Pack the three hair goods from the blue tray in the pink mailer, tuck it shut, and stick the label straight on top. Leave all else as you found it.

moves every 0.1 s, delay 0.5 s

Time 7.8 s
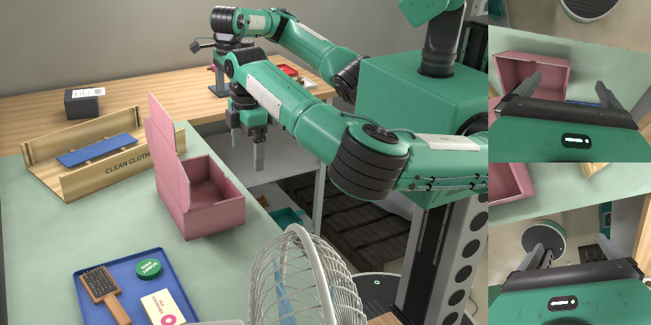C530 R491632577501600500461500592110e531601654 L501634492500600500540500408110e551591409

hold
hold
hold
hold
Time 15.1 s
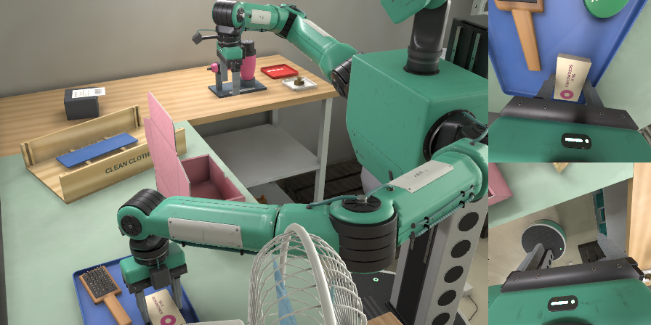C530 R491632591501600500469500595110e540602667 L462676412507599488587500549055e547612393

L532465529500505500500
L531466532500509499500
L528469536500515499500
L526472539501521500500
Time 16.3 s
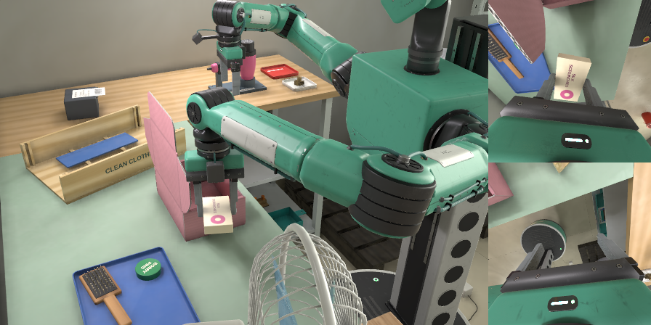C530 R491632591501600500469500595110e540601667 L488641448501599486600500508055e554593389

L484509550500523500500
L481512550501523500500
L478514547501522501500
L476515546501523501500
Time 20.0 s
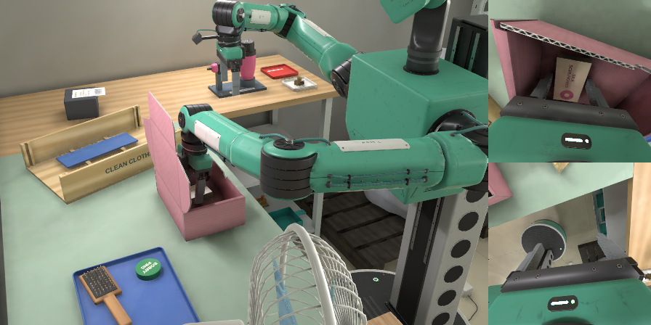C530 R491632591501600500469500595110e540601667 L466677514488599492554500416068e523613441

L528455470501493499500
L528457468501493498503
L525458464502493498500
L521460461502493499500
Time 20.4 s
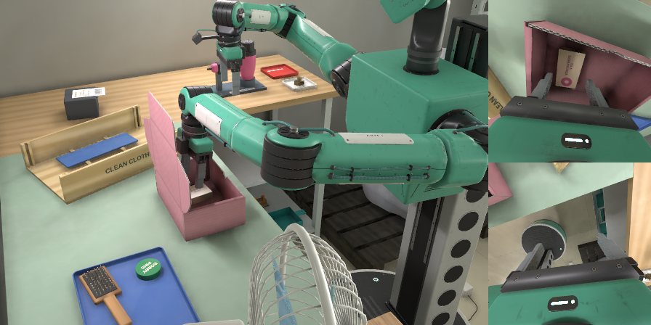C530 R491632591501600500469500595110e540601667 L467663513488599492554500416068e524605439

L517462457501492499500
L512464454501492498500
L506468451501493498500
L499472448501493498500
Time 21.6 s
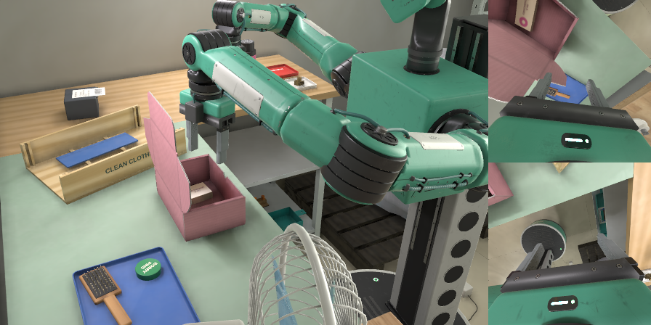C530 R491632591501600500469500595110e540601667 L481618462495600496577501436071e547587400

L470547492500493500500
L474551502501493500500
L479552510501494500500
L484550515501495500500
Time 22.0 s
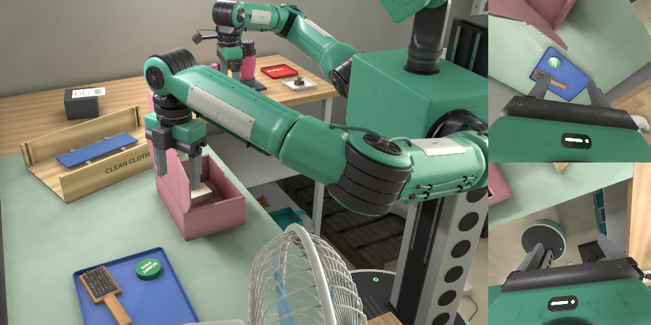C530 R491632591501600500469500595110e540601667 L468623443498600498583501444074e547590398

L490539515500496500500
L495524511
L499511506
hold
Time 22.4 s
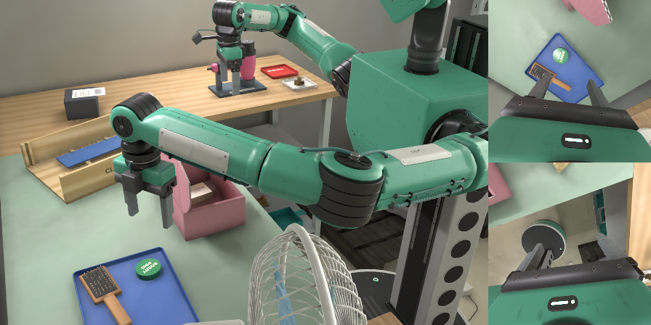C530 R491632591501600500469500595110e540602667 L454642438500600500588500453074e540600404

hold
hold
hold
hold
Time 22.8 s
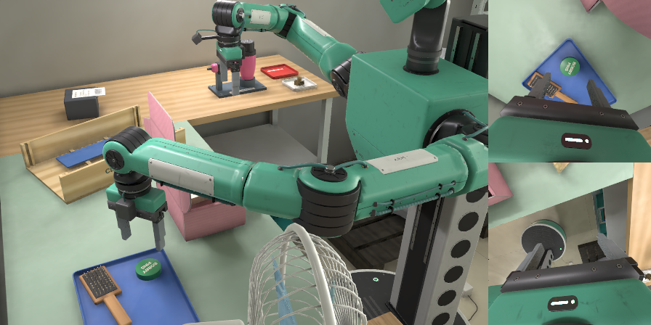C530 R491632591501600500469500595110e540601667 L449659444501600500591499458074e535609409

hold
L502509499
L502520499
L502527499
L502528499
L502525499
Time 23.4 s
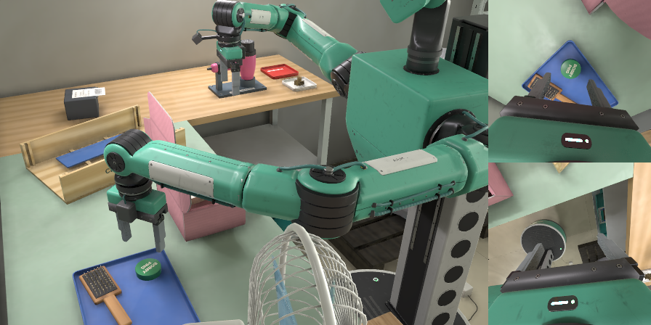C530 R491632591501600500469500595110e540601667 L449660444500600500591500458074e535609409

L502521499
L501514500
L501508500
L501503500
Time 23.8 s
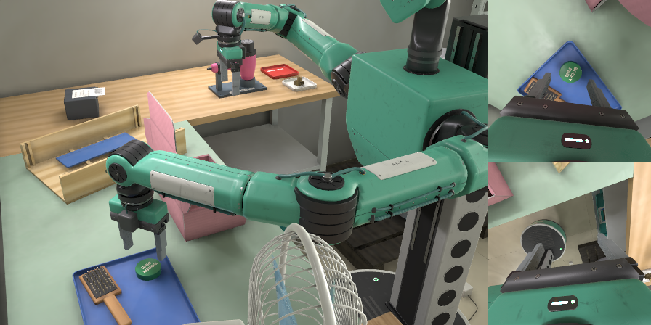C530 R491632591501600500469500595110e540601667 L449667444500600500591500458074e535613409

hold
L502499499501500501460
L502499499501500500460
L501499499500500500460
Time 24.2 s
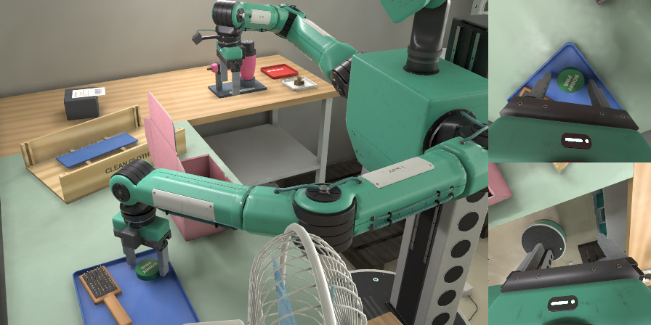C530 R491632591501600500469500595110e540601667 L449677444500600500591500458074e535618409

L501499500500500500490
L501499500500500500490
L501499500500500500490
hold
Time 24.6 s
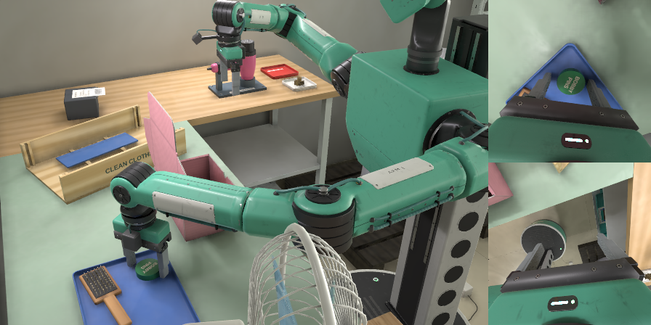C530 R491632591501600500469500595110e540601667 L449678444500600500591500458064e535618408

hold
L502499499
hold
hold
hold
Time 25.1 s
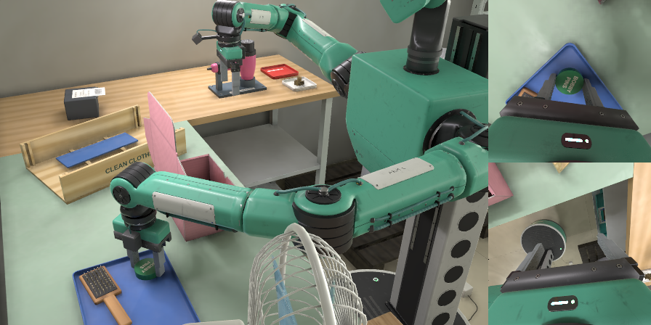C530 R491632591501600500469500595110e540601667 L449678444500600500591500458053e535618408

L501492500
L501483499
L501469497
L503457494
L505448492
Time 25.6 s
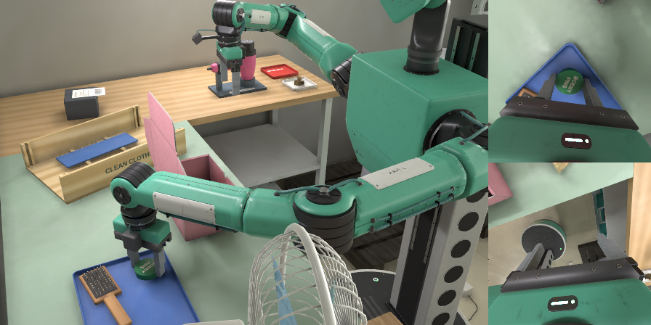C530 R491632591501600500469500595110e540601667 L449678444500600500591500458053e535618408

L508446492
L512446493e507471496
L516447496
L522448499
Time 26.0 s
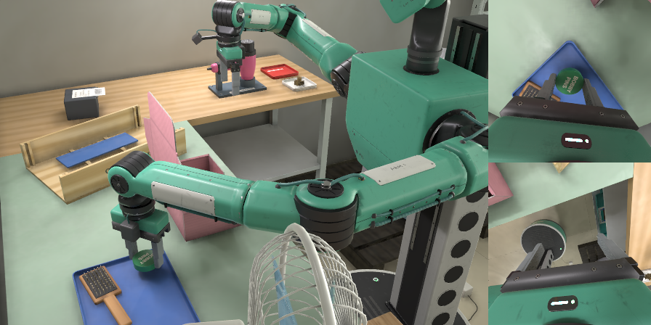C530 R491632591501600500469500595110e540601667 L449669443500600500591500458053e535615408

L527451503
L533457508
L537464514
L541472521
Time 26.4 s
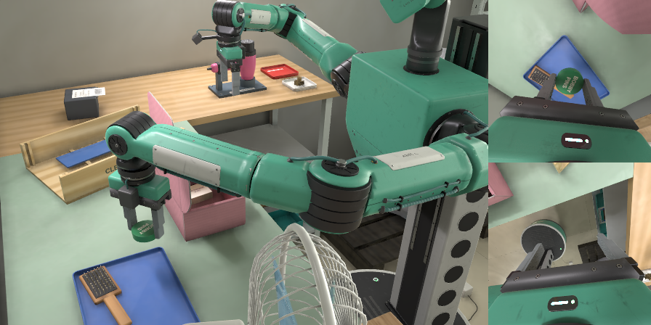C530 R491632591501600500469500595110e540601667 L452646440500600500591500458053e538604406

L542482528
L540495534
L536506539
L528516542e495501506
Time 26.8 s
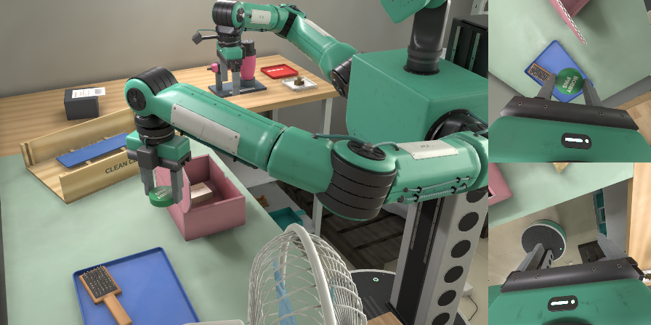C530 R491632591501600500469500595110e540601667 L465627443500600500591500458053e544593401

L521523544
L514528543
L507533542
L501535541
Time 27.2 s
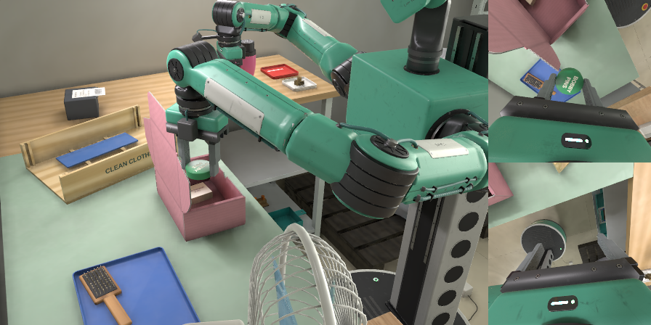C530 R491632591501600500469500595110e540601667 L481621456499600500591500458053e549589396

L496536540
L491535537
L489534534
L491526526
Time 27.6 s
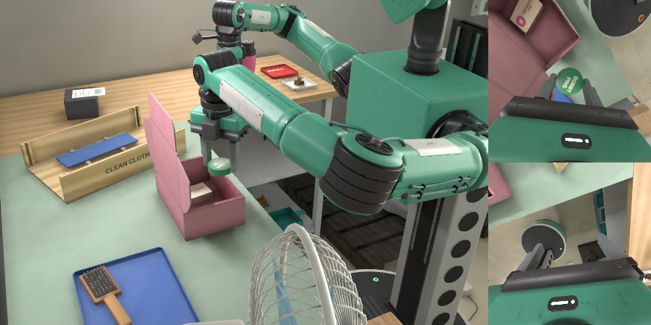C530 R491632591501600500469500595110e540602667 L489632474500600500591500458053e546591400

L494516516
L498507507
hold
hold
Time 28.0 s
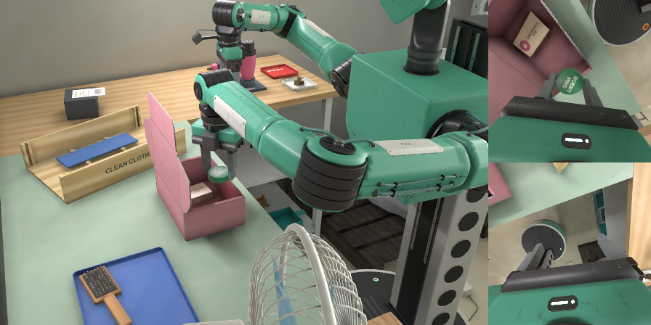C530 R491632591501600500469500595110e540602667 L486648491501600500591499458053e536597411

hold
hold
hold
L501499499
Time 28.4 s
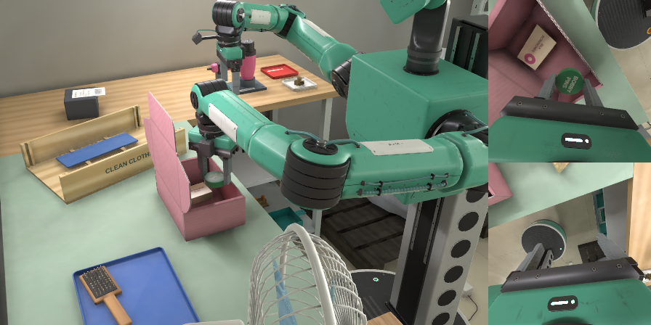C530 R491632591501600500469500595110e540601667 L483655497500600500591500458053e532602418

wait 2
L500508499
L499519498
L498529498
L497534497e497517501
L498533498e497516502
L499528499e498515501
L500521499e498511502
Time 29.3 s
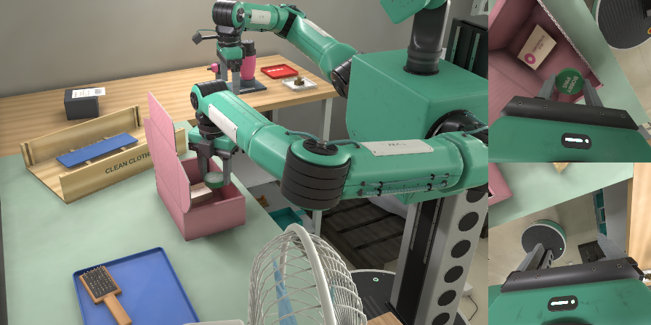C530 R491632591501600500469500595110e540602667 L483656497500600500591500458053e532602418

L501516499
L501511499
L501506500500500500514
hold
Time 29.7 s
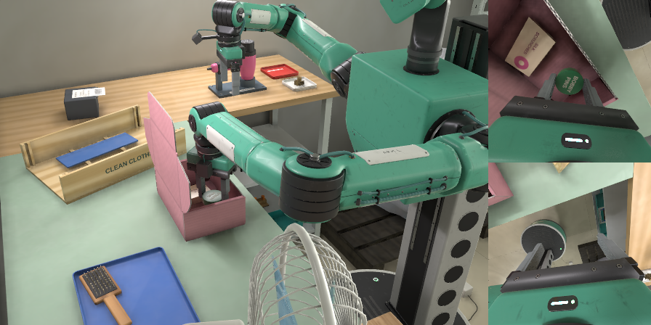C530 R491632591501600500469500595110e540601667 L481670496500600500591500458053e531609418

hold
hold
hold
hold
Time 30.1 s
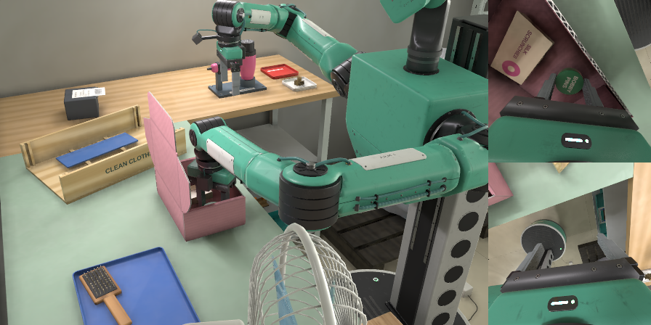C530 R491632591501600500469500595110e540601667 L481678496500600500591500458053e530613418

L501486499
L501472499
L502459498
L504451496500498500497
L509446489500492500500
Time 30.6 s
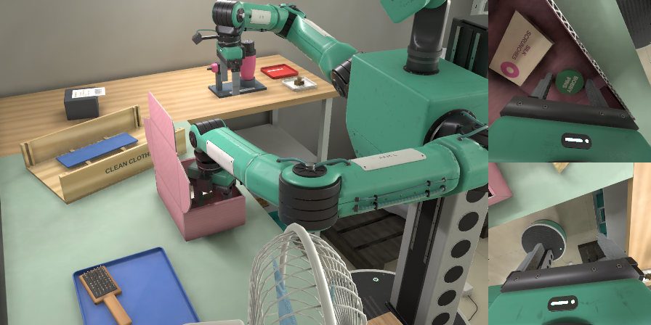C530 R491632591501600500469500595110e540601667 L481678496500600500591500458067e530613418

L513445482500486500500
L515446476500483500500
L514447472500482500500
L511449468500482500500
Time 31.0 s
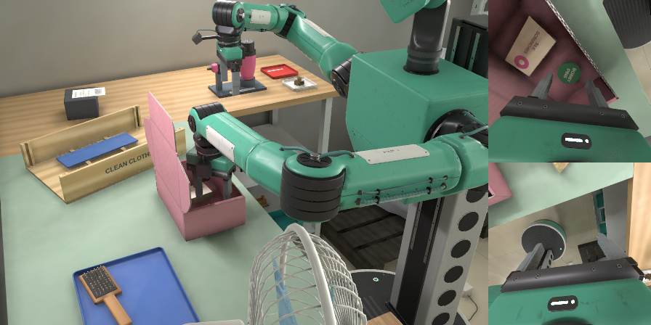C530 R491632591501600500469500595110e540601667 L481665496500600500591500459067e531608418

L507451464500483500497e521475482
L500458458499482499500e521480482
L492466453499482500500e519485484
L483481449500482500500
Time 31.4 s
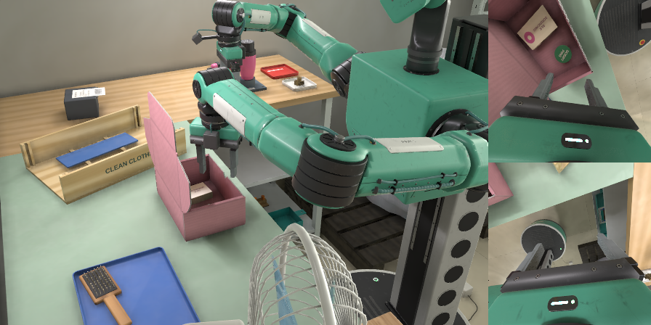C530 R491632591501600500469500595110e540601667 L487642488500600500598500478064e536596411

L475494447500482500497
L469508451500483500500
L465518456499483500500
L463526460499482500500
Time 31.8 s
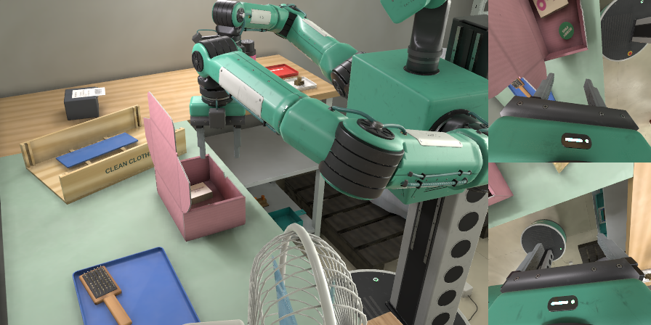C530 R491632591501600500469500595110e540601667 L488623472500600500600500505061e546586402

L462531463499482501497
L462534466499483501500
L462537469500485501500
L462539472500490501500
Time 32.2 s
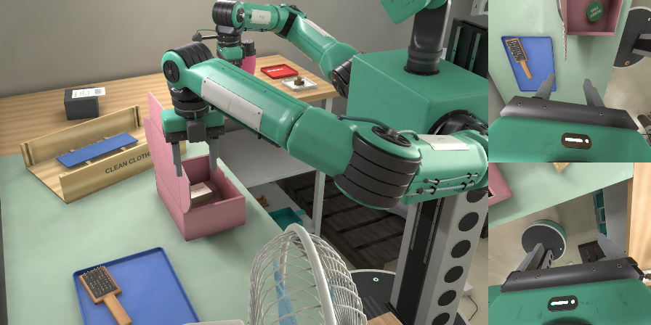C530 R491632591501600500469500595110e540602667 L476622451500600501595500531058e550586397

L462541474499495501500
L461541476499498501500
L463540479
L471532485
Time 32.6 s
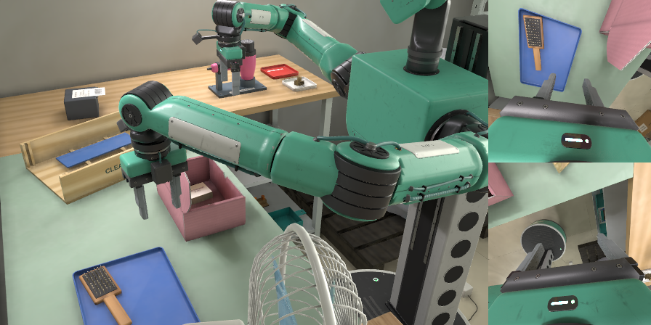C530 R491632591501600500469500595110e540602667 L459635435501600501584499554055e545593399

L482521492
L492510496
hold
hold
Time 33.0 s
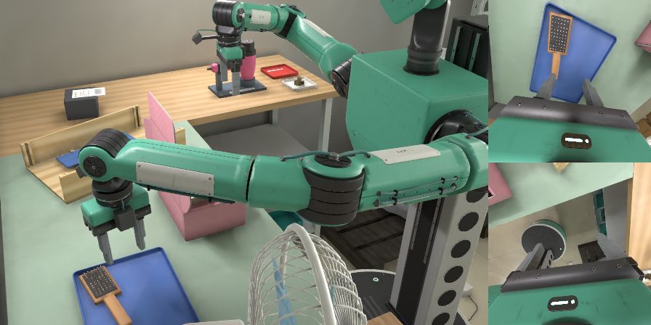C530 R491632591500600500469500595110e540602667 L442652424501600501579499561055e536603409

hold
hold
hold
hold
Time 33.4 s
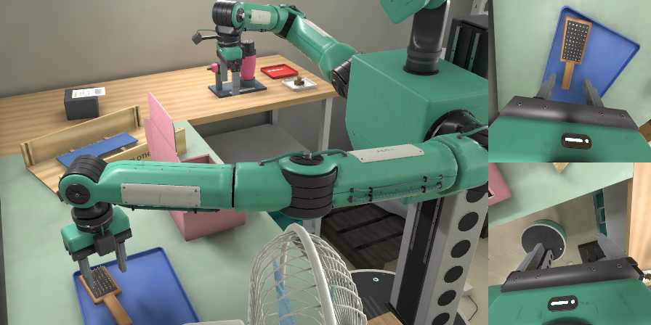C530 R491632591501600500469500595110e540602667 L435660420500600500579500561055e529610422

hold
hold
hold
L503499500
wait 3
L502509500
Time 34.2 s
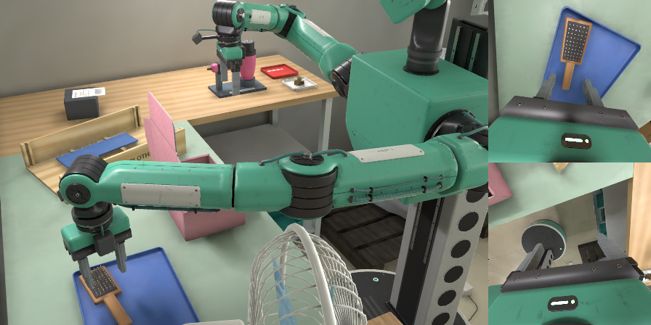C530 R491632591501600500469500595110e540602667 L435660420500600500580500561055e529610422

L502520500500501500500
L502527499
L501528499500501500500
L501526500
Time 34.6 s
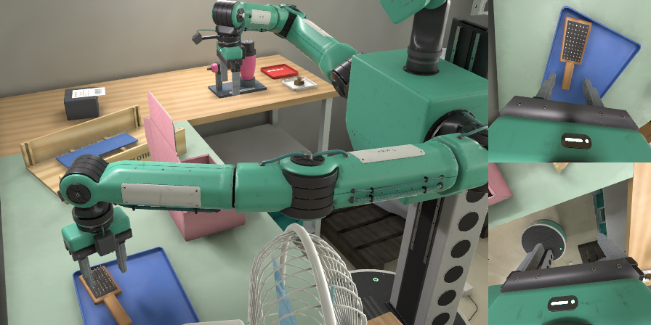C530 R491632591501600500469500595110e540602667 L435660420500600500580500561055e529610422

L502522501
L503514500
L503508499
L502503499
